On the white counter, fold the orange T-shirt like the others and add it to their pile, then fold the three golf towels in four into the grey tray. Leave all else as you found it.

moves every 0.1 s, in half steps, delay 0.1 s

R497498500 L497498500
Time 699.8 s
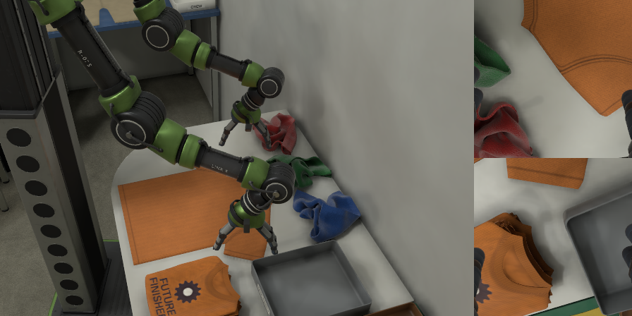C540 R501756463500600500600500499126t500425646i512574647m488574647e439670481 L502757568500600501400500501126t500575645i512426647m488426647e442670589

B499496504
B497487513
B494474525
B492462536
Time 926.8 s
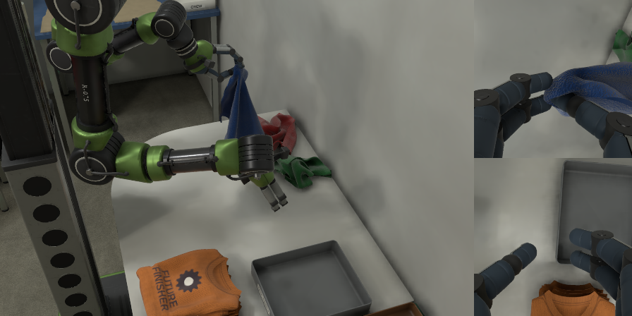C540 R517723473536593511545493411030t500476646i512523646m488523646e419680462 L495682558586542527465589471000t500506642i512491645m488492644e378678573

hold
hold
hold
hold
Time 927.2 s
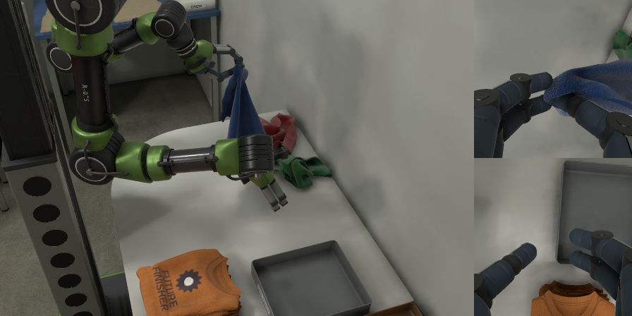C540 R517723473536593511545493411030t500476646i512523646m488523646e419680462 L495682558586542527465589471000t500506642i512491645m488492644e378678573

hold
hold
hold
hold
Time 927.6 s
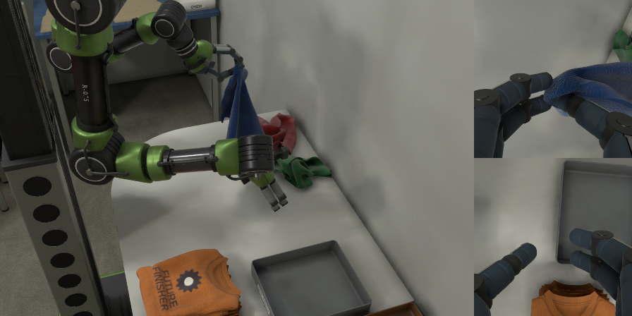C540 R517723473536593511545493411030t500476646i512523646m488523646e419680462 L495682558586542527465589471000t500506642i512491645m488492644e378678573

hold
hold
hold
hold
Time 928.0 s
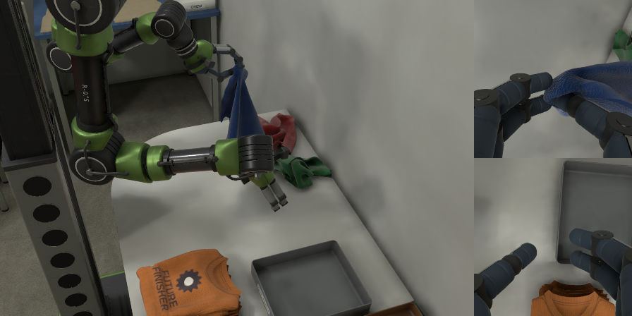C540 R517723473536593511545493411030t500476646i512523646m488523646e419680462 L495682558586542527465589471000t500506642i512491645m488492644e378678573

hold
hold
hold
hold
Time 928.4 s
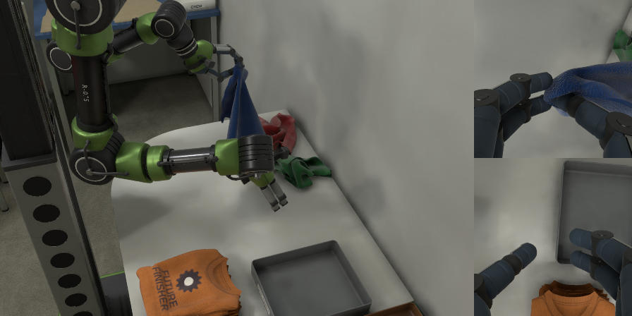C540 R517723473536593511545493411030t500476646i512523646m488523646e419680462 L495682558586542527465589471000t500506642i512491645m488492644e378678573

hold
hold
hold
hold
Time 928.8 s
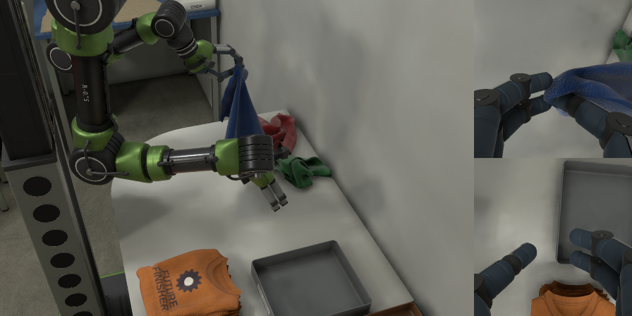C540 R517723473536593511545493411030t500476646i512523646m488523646e419680462 L495682558586542527465589471000t500506642i512491645m488492644e378678573

hold
hold
hold
hold
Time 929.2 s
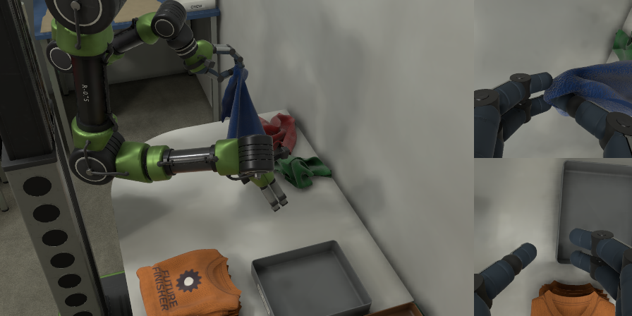C540 R517723473536593511545493411030t500476646i512523646m488523646e419680462 L495682558586542527465589471000t500506642i512491645m488492644e378678573

hold
hold
hold
hold
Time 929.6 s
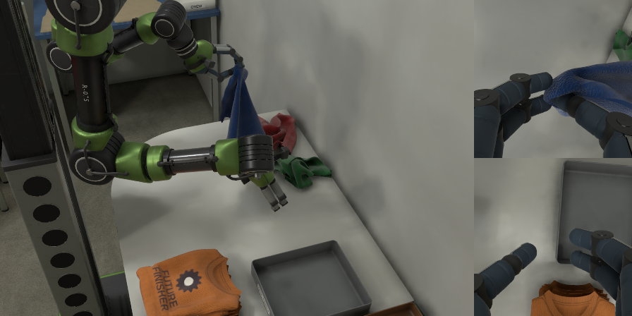C540 R517723473536593511545493411030t500476646i512523646m488523646e419680462 L495682558586542527465589471000t500506642i512491645m488492644e378678573

hold
hold
hold
hold
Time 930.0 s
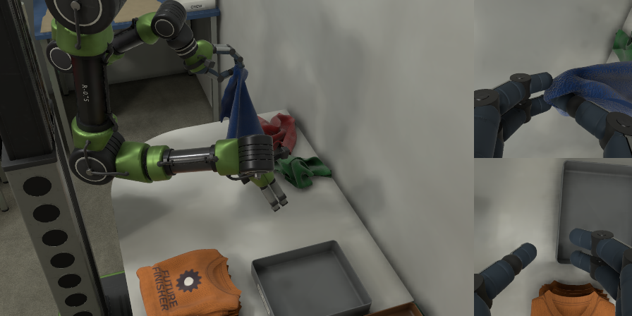C540 R517723473536593511545493411030t500476646i512523646m488523646e419680462 L495682558586542527465589471000t500506642i512491645m488492644e378678573

hold
hold
hold
hold
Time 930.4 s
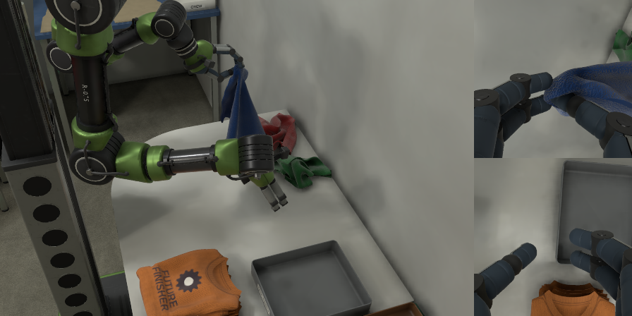C540 R517723473536593511545493411030t500476646i512523646m488523646e419680462 L495682558586542527465589471000t500506642i512491645m488492644e378678573

hold
hold
hold
hold
hold
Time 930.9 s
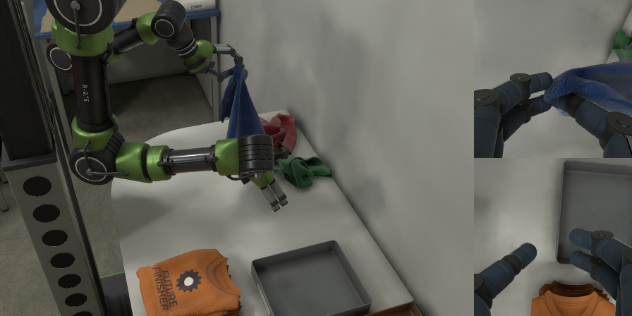C540 R517723473536593511545493411030t500476646i512523646m488523646e419680462 L495682558586542527465589471000t500506642i512491645m488492644e378678573

hold
hold
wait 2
R495500506501498498500
R489500517502496497500
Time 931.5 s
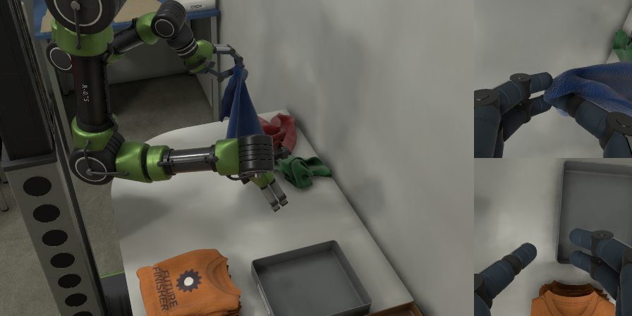C540 R517723473536593511545493411030t500476646i512523646m488523646e419680462 L495682558586542527465589471000t500506642i512491645m488492644e378678573

R480502533508492493500
R473502548510486490500t500499500m500501500
R461504564514482485500
R454504576516478482500i500501500
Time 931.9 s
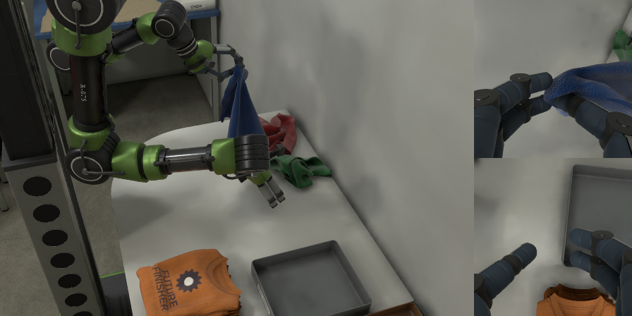C540 R515724477538591514547494412030t500476646i512523646m488523646e416679462 L495682558586542527465589471000t500506642i512491645m488492644e378678573

R444502586520476480500
R440500590523474480500t500499500
R435500591523474480500
R430500590523476480500m500501500
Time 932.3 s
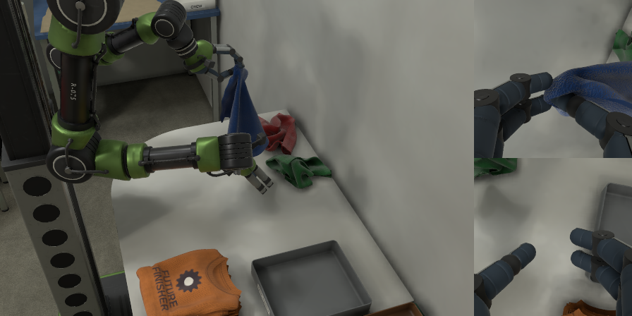C540 R507724492545584530559497419032t500475646i512524646m488524646e406677460 L495682558586542527465589471000t500506642i512491645m488492644e378678573

R429498586522478481500
R429496582523478483500t500499500i500501500
R432496579522480484500
R434496576522480484500i500501500m500501500
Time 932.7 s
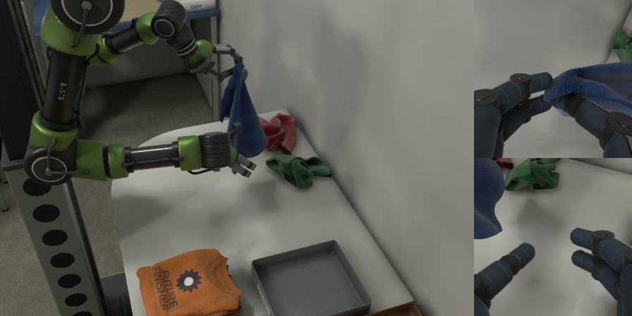C540 R498724505548576544568499426033t500474646i512524646m488525646e396674455 L495682558586542527465589471000t500506642i512491645m488492644e378678573

R435496571522482484500
R438496568521482486500i500501500m500501500
R441496563521484486500
R446496560520486487500t500499500i500501500m500501500
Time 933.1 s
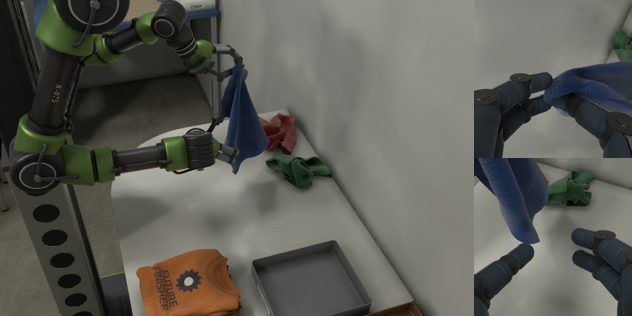C540 R486723520549564559576501435035t500473646i512525647m488526646e392671446 L495682558586542527465589471000t500506642i512491645m488492644e378678573

R450496555519488489500 L500500500
R455498551517488488500i500501500m500501500
R459498547516488489500
R463500545516490489500t500499500i500501500m500501500
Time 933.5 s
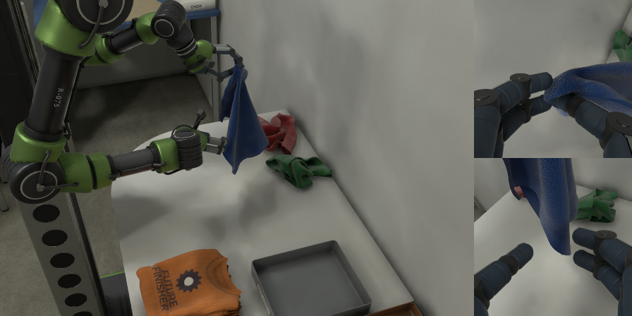C540 R478722530549554569581502441037t500473646i512526647m488526647e394670437 L495682558586542527465589471000t500506642i512491645m488492644e378678573

R467500540515492491500
R470500535513492490500i500501500m500501500
R475502529510492490500
R479504524509494492500
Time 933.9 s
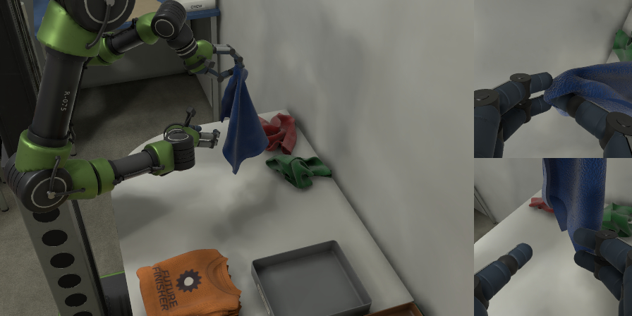C540 R472722537548545575584502445038t500472646i512527647m488527647e399670431 L495682558586542527465589471000t500506642i512491645m488492644e378678573

R485506519508494493500
R489504514506496495500t500499500
R493504510505496496500
R494502505
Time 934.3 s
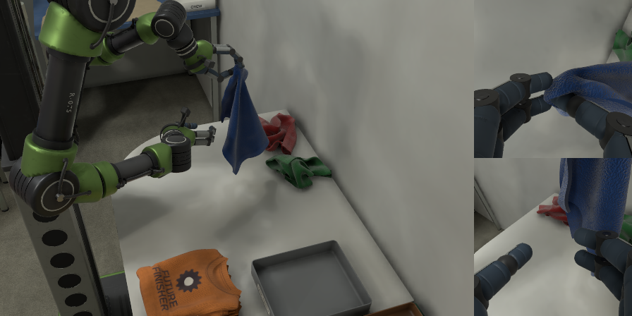C540 R469723541547539579586500448039t500472646i512528647m488528647e402670429 L495682558586542527465589471000t500506642i512491645m488492644e378678573

hold
R497500500501500498500
hold
hold
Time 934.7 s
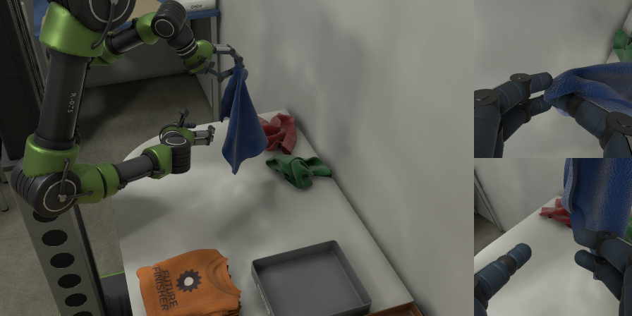C540 R469723541547538580586500449040t500471646i512528647m488528647e403671429 L495682558586542527465589471000t500506642i512491645m488492644e378678573

hold
R503498502501502498500t500501500
R511494506505504496500i500499500
R520490510509506495500t500505498i500497499m500497499
R526488515513508493500t500503500i500497500m500497500
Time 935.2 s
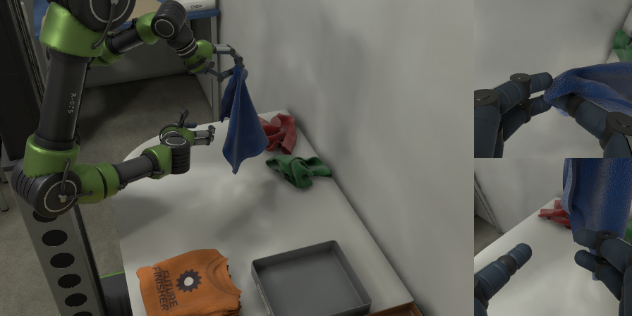C540 R469723542548536580586500448039t500471646i512527647m488528647e403671429 L495682558586542527465589471000t500506642i512491645m488492644e378678573

R531486519516510489500t500507498i500495499m500495499
R531488522517512488500t500502501i500498501m500498501
R530490523518514486500t500505499i500496500m500496500
R527494524517512488500t500511497i500491498m500491498
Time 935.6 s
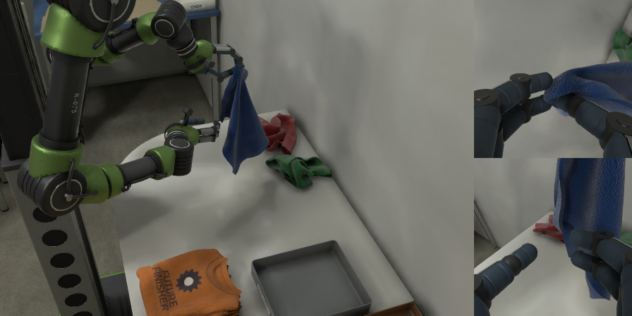C540 R474721544553528580583500445030t500477645i512524646m488524646e405672431 L495682558586542527465589471000t500506642i512491645m488492644e378678573

R526498525512508491500t500498500i500500501m500499500
R525500527i500503501m500502501
R522502530t500493502
R520502533i500502500
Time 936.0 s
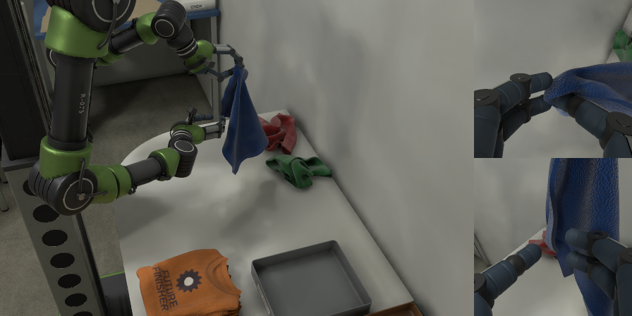C540 R479720548560518578580500440025t500479644i512521647m488521646e410674434 L495682558586542527465589471000t500506642i512491645m488492644e378678573

R518506536
R516508535
R511508529
R506506522
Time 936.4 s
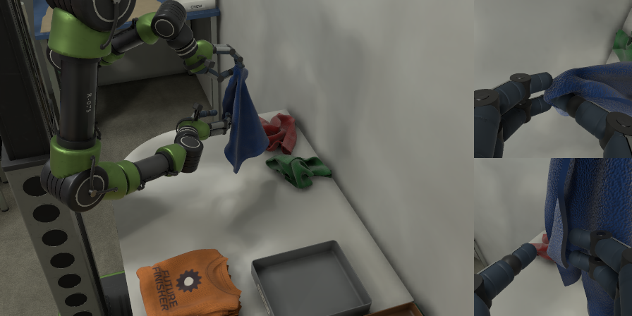C540 R482720553560518578580500439030t500476645i512523647m488522647e414676438 L495682558586542527465589471000t500506642i512491645m488492644e378678573

hold
hold
R499500502
hold
